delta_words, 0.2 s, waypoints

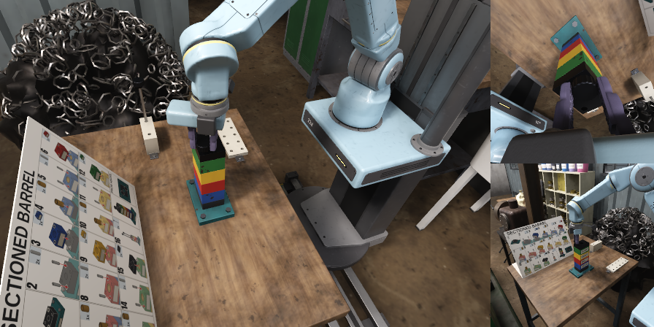R -42 440 479, 0 100 0, -100 0 10, 28. Base. Camera 667, 5 72 70, 100 -7 0

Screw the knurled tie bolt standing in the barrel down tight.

R left 4 near 6 cw 28 close 9 B500500500
